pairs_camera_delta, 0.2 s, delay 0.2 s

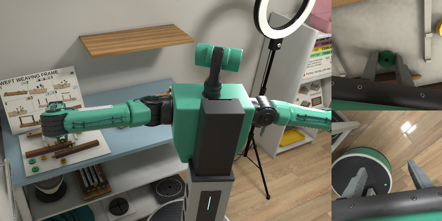R 519 134 1832, -5 81 58, 99 10 -5, 76. L -556 157 1674, -5 81 58, 99 -1 10, 31. Base. Camera 1151, 5 -81 -58

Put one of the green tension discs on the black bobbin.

R: position x=+0 y=+0 z=+0 rotation rx=+0.0 ry=-0.1 rz=+0.1 | L: position x=+27 y=-33 z=+2 grip=-10
